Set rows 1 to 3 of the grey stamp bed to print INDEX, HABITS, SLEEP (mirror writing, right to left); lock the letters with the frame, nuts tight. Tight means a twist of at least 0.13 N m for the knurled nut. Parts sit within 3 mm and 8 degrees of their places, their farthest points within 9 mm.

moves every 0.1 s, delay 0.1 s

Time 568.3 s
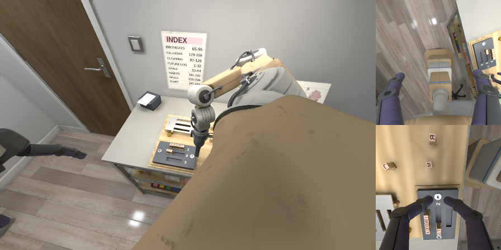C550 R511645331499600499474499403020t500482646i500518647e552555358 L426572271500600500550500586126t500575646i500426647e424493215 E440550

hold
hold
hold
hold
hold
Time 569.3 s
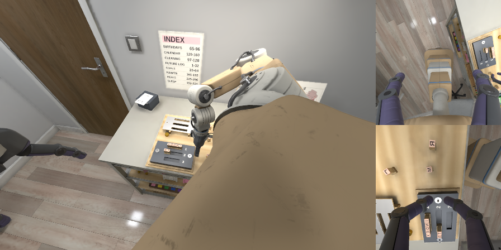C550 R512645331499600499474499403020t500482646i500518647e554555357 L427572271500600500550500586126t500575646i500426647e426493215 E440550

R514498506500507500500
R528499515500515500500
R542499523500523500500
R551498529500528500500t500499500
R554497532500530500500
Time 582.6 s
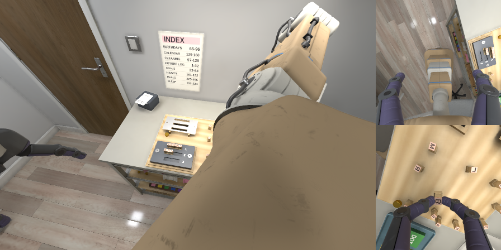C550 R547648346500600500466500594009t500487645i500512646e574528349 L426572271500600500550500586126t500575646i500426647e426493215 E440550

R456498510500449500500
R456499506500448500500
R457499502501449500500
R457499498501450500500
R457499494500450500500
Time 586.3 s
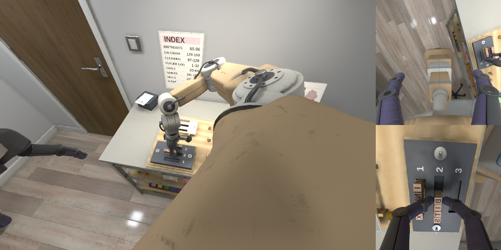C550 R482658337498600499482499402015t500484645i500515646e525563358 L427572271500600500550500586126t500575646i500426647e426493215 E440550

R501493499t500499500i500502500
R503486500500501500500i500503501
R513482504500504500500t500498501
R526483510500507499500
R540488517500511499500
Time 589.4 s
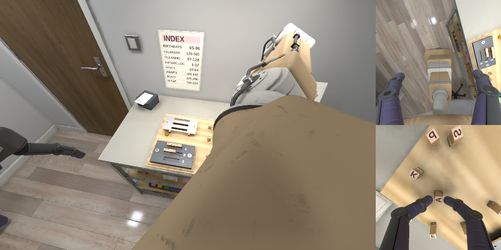C550 R563661374500600500414500448020t500481646i500518647e571538352 L426571271500600500550500586126t500575646i500426647e426492214 E440550

hold
hold
hold
R500499499t500506500i500495500
hold
R501499499t500506500i500494500
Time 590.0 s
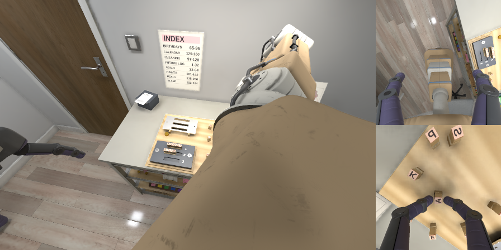C550 R562661374500600500414500448014t500485646i500515647e570539352 L426571271500600500550500586126t500575646i500426647e426492215 E440550

R500498498t500506500i500494500
R496492496500498500500t500504499i500494498
R489485493500496501500t500508496i500487494
R475474486500492501500t500512493i500480490
R461466479500488500500t500513493
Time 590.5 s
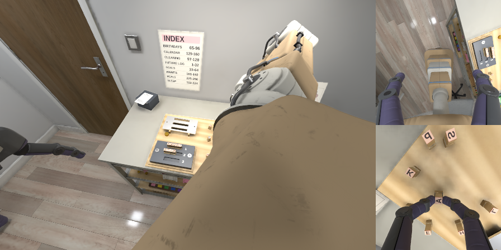C550 R559657372499600500417499445009t500487646i500513647e571537351 L426571271500600500550500586126t500575646i500426647e426492214 E440550

R453472475500485499500t500514494i500480491
R448483473500483500500
R447493473500483500500
R446497472500483500500
R447499472500483500500
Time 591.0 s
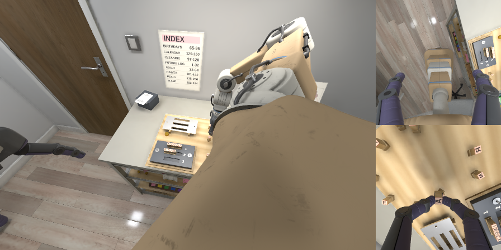C550 R532648359500600500436500423008t500488646i500513647e570536352 L427571271500600500550500586126t500575646i500426647e426492215 E440550

R447499472500483500500e464527515
R448498472500484500500e456524514
R446498472500483500500
R448499473500483500500
R451499473500485500500
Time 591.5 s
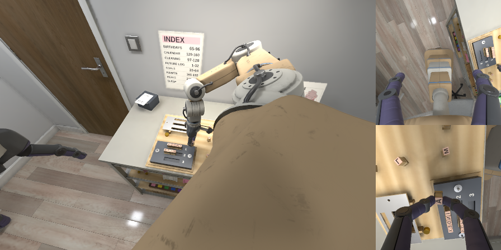C550 R503649345500600500464500407008t500488646i500513647e549551360 L427572271500600500550500586126t500575646i500426647e426493215 E440550

R459504477500487500500
R471509483500491500500
R484512490500495500500
R496511496500498500500
R500507498
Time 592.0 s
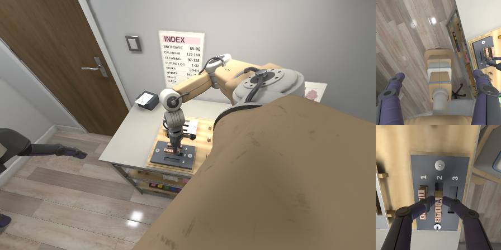C550 R487653336500600500481500402008t500488646i500513647e529560359 L427572271500600500550500586126t500575646i500426647e427493215 E440550

hold
hold
hold
R500499499499500501500
R499500500498500501500
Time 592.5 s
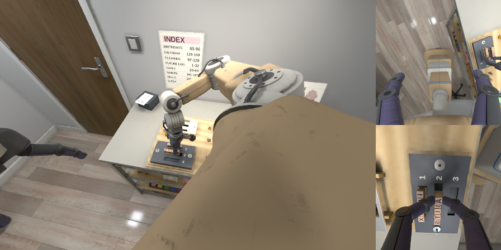C550 R486655336500600500482500402008t500488646i500513647e528561359 L427572271500600500550500586126t500575646i500426647e426493215 E440550

R500502500
R501504499
R500504498
R499503498
R499502499
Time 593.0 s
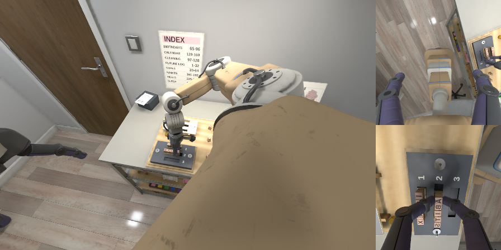C550 R486657336499600498482498402008t500488646i500513647e529562359 L427572271500600500550500586126t500575646i500426647e426493215 E440550

R499502499
R499500499
hold
hold
hold
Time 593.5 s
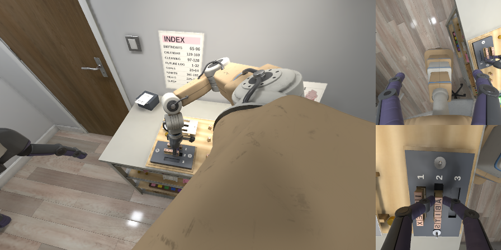C550 R485658337499600498482498402008t500488646i500513647e528563358 L427572271500600500550500586126t500575646i500426647e426493215 E440550

Rt500507497i500490496
Rt500499500i500499500
Rt500498500i500502500
Rt500496500i500504500
Rt500496500i500504500
hold
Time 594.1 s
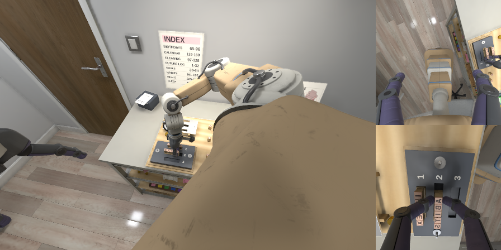C550 R485658337499600498482498402014t500485646i500515647e528563358 L427572271500600500550500586126t500575646i500426647e426493215 E440550

Rt500498500i500502500
hold
R501495498
R501490499
R502486501500502500500
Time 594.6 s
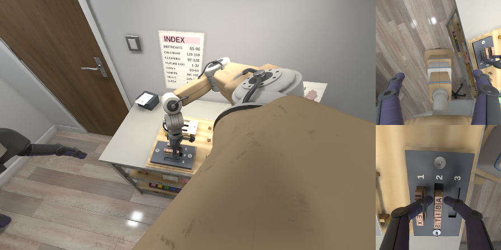C550 R485657336499600498482498402020t500482646i500518647e529562359 L427572271500600500550500586126t500575646i500426647e426493215 E440550

R505486504500505500500
R514489512500516499500
R528494524500531499500
R537498533500541499500
R542499539500547499500
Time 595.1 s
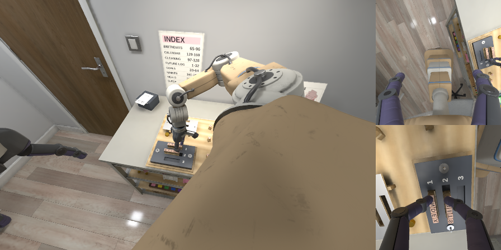C550 R492652343499600498457498410020t500482646i500518647e537558360 L427572271500600500550500586126t500575646i500426647e427493215 E440550

R544499541501549500500
R543501540501549500500
R543502541500549499500
R544504542500550499500
R543505539501548500500
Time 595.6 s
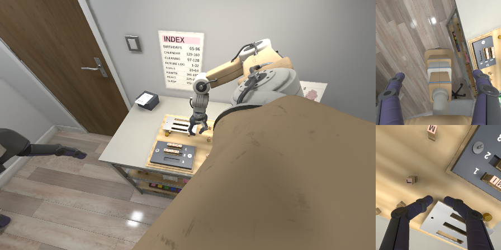C550 R515654366500600499402499480020t500482646i500518647e556548358 L427572271500600500550500586126t500575646i500426647e426493215 E440550

R541505537501545500500
R532504530501536500500
R519502517501522500500
R510501507501511499500
hold
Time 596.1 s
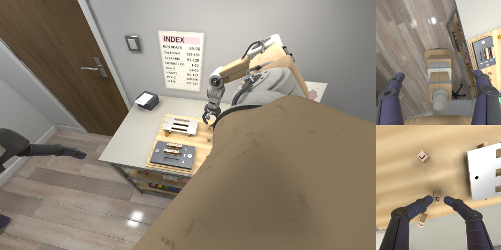C550 R533657383499600499413500550020t500482646i500518647e561546356 L427572271500600500550500586126t500575646i500426647e426493214 E440550

hold
R500498498
hold
R500500499
R500502499
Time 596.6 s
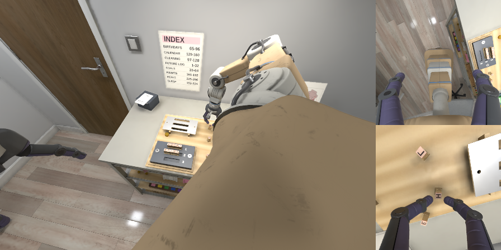C550 R534657384500600500415500553020t500482646i500518647e561547356 L427572271500600500550500586126t500575646i500426647e426493215 E440550

R500505498
R500508498
R501509498
R501506498
R500502499
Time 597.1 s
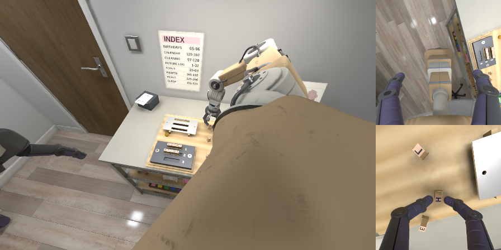C550 R535662384500600500415500553020t500482646i500518647e559549357 L427572271500600500550500586126t500575646i500426647e426493215 E440550

hold
R500498498
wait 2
R501499498t500505500i500494500
hold
Rt500505500i500494500
R500498498t500505500i500494500
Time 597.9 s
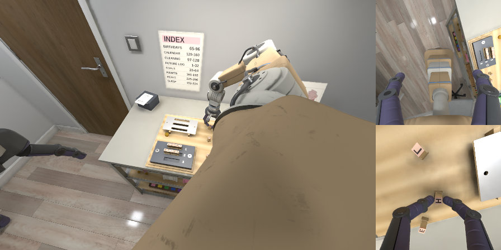C550 R535662384500600500415500553013t500485646i500515647e559550357 L427572271500600500550500586126t500575646i500426647e426493215 E440550

R497492495500496500500t500503499i500494498
R492486489500489500500t500508496i500487494
R481481478500477500500t500512494i500480490
R471480467500464500500t500513494
R466487460500456500500t500514494i500481491
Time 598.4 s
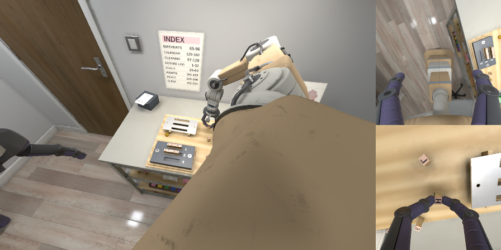C550 R530658379500600500407500536009t500487646i500512647e560547356 L427572271500600500550500586126t500575646i500426647e426493214 E440550

R463494456500452500500
R460498454499450500500e478513506
R461499455499450500500e470514507
R461498456500450500500e467516506
R461498455500450500500e462521503
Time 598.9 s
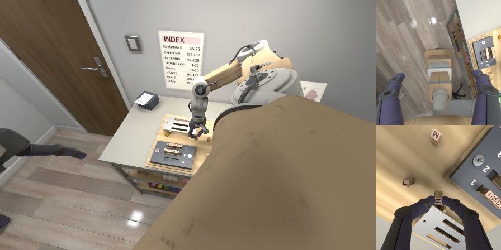C550 R507654354500600500420500441009t500487646i500512647e548553359 L427572271500600500550500586126t500575646i500426647e426493215 E440550

R463498458500454500500e460520501
R467499462500458500500
R478499474500472500500
R489498485500485500500
R496498493500494500500
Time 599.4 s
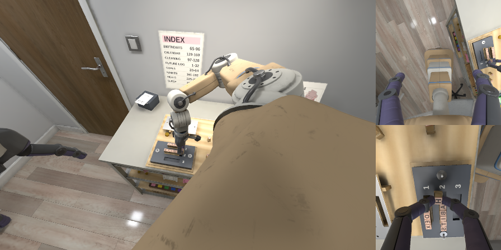C550 R492654337500600500476500403009t500487646i500512647e533560359 L427572271500600500550500586126t500575646i500426647e427493215 E440550

hold
hold
hold
R499499499499500501500
R499500500498499501500
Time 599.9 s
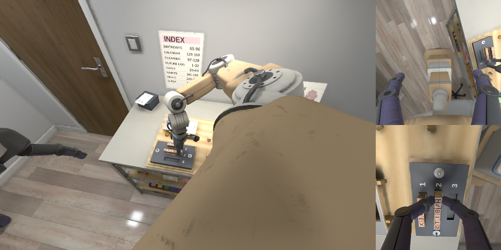C550 R490654335500600500482500402009t500487646i500512647e531561359 L427572271500600500550500586126t500575646i500426647e426493215 E440550

R500501500
R500501499
R500502498
R501503498
R501503499
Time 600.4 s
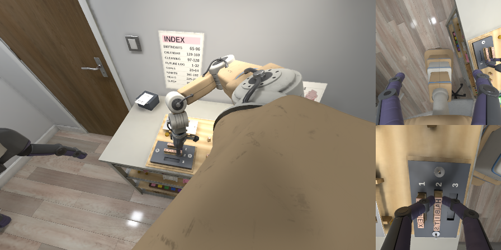C550 R490656336499600498482498402009t500487646i500512647e532561359 L427572271500600500550500586126t500575646i500426647e426493215 E440550

R500503499
R499502499
R499501499
R499500498
hold
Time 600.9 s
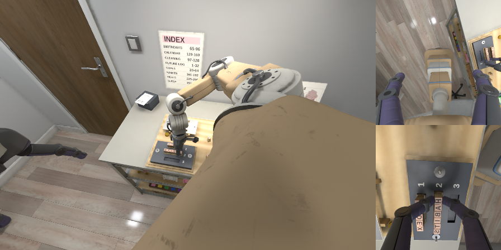C550 R489658336499600498482498402008t500487646i500512647e532562359 L427572271500600500550500586126t500575646i500426647e426493215 E440550

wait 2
Rt500507497i500490496
Rt500499500i500499500
Rt500498500i500502500
Rt500496500i500504500
Rt500496500i500504500
hold
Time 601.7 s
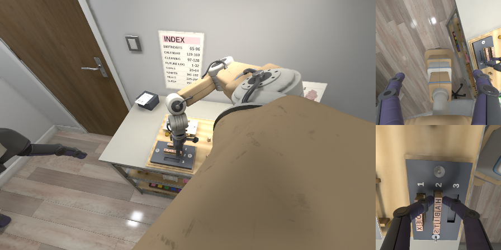C550 R489658336499600498482498402015t500484646i500515647e531562359 L427572271500600500550500586126t500575646i500426647e426493215 E440550

Ri500503500
hold
R501496499
R501491499
R502488500500501500500
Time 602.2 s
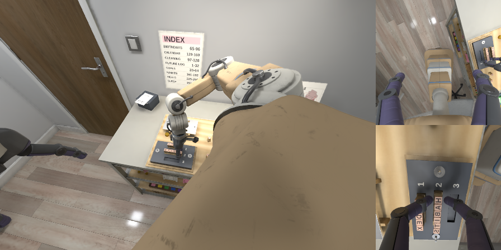C550 R490657336499600498482498402021t500481646i500518647e532562359 L427572271500600500550500586126t500575646i500426647e426493215 E440550

R505489502500504500500
R517493509500510500500
R532496518500519499500
R545498525500527499500
R551499526500531500500
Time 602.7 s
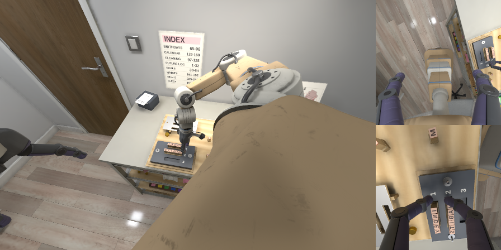C550 R500654342499600498462498408021t500481646i500519647e541557360 L427572271500600500550500586126t500575646i500426647e427493215 E440550

R554499524500532500500
R556498521501533499500
R557498517501533499500
R558498513500533500500
R559499510500533500500
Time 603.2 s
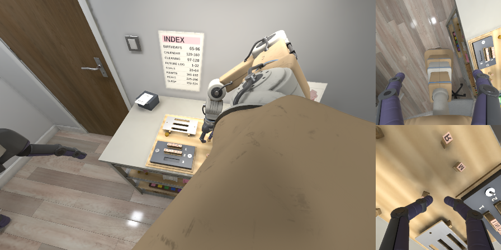C550 R529654354500600499415499447021t500481646i500519647e564543355 L427572271500600500550500586126t500575646i500426647e426493215 E440550

R559500506500533500500
R559501502500533500500e518482488
R560503498501533500500
R559503494501532500500
R556502492500529500500
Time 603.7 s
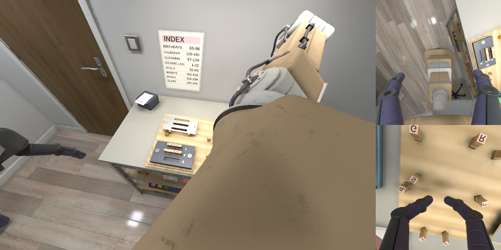C550 R565656356500600500401500513021t500481646i500519647e576530348 L426571271500600500550500586126t500575646i500426647e426493215 E440550

R546502492500524500500
R528501493501515500500
R513500496501507500500
hold
hold
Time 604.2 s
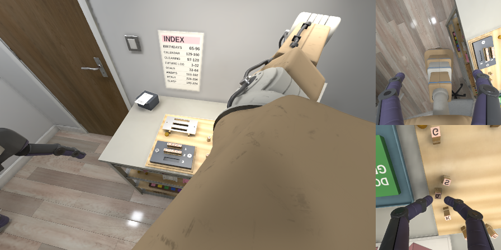C550 R579657353499600500407499538021t500481646i500519647e576530347 L426571271500600500550500586126t500575646i500426647e426493215 E440550

hold
R500502498
R500505498
R500508499
R500509499
R500507499
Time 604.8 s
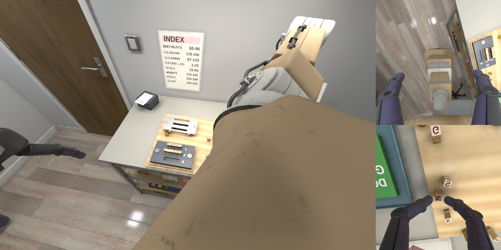C550 R579659353499600500407499537021t500481646i500519647e575532349 L426571271500600500550500586126t500575646i500426647e426493215 E440550

R500504499
hold
hold
hold
R501499499t500505500i500494500
hold
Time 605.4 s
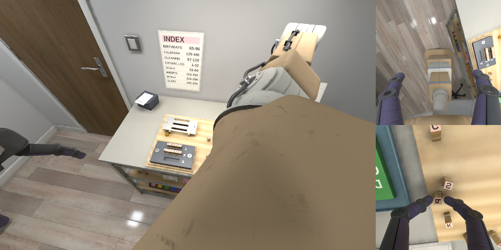C550 R579662353500600500407499537021t500481646i500518647e574535350 L426571271500600500550500586126t500575646i500426647e426493215 E440550

Rt500505500i500494500
R500498499t500505500i500494500
R494491500500497500500t500503499i500495498
R483482502500493500500t500507497i500488495
R464469505500485500500t500512494i500481490
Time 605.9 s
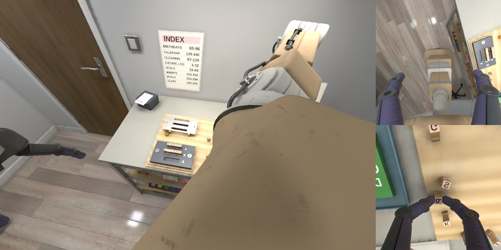C550 R577660354500600500406500534011t500486647i500513647e575534349 L426571271500600500550500586126t500575646i500426647e426493215 E440550

R446461507500477500500t500513494i500481491
R437468505500472499500t500513494i500480491
R433480503500470499500
R433490500499470500500
R435497496499470500500
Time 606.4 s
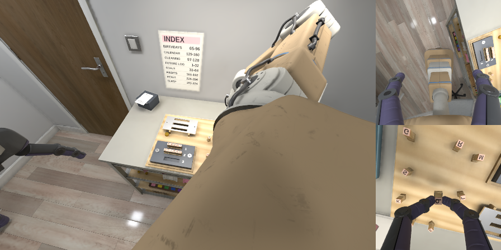C550 R546646357500600500401500489009t500487646i500512646e575527348 L426572271500600500550500586126t500575646i500426647e426493215 E440550

R435499491500470500500
R437499487500471500500
R437498482500470500500
R438498479500470500500e451536513
R440499475500470500500e444532509
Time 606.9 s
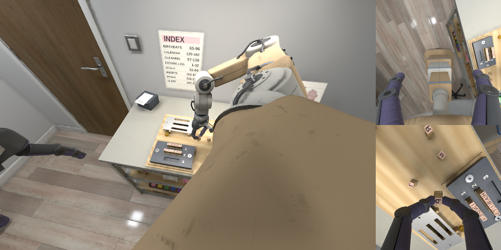C550 R511645351500600499423500437009t500487646i500512647e559547357 L427571271500600500550500586126t500575646i500426647e426493215 E440550

R440499471501470500500e436524506
R441499466500470500500e430513502
R443500465500472500500e429501498
R453508467500476500500e436498492
R464516472500480500500e449502488
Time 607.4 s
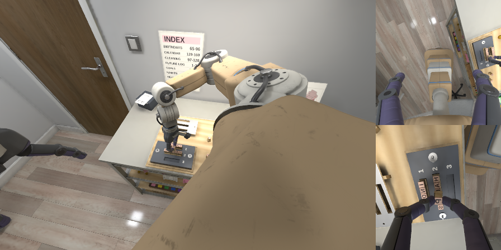C550 R479647335500600499467500405009t500487646i500512647e524557360 L427572271500600500550500586126t500575646i500426647e426493215 E440550

R480518483500489501500e472507490
R493516492500496501500
R500509497
hold
hold
